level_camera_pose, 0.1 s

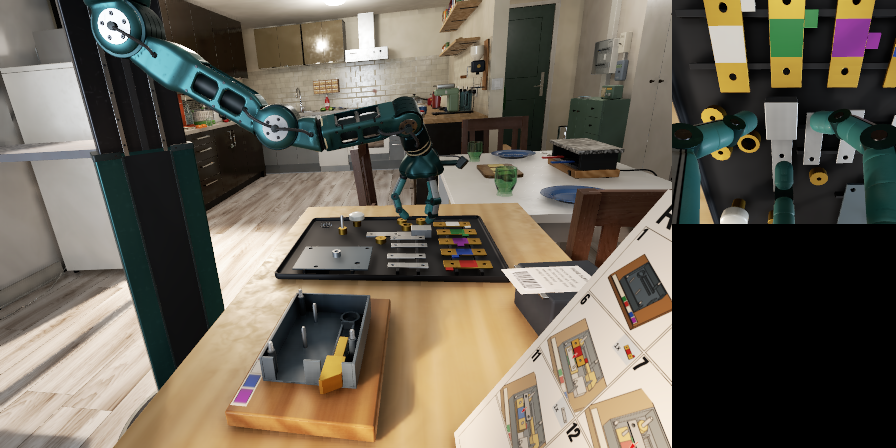R 184 291 879, 0 100 0, -64 0 -77, 56, tips 0 -36 153, 31 18 153, -32 18 152. Base. Camera 1154, -2 33 95, 100 7 0
R546573470500600500436500423056t500500500i500500500m500500500 B500500500

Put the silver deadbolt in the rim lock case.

R546575470500600500436500424055t500501500
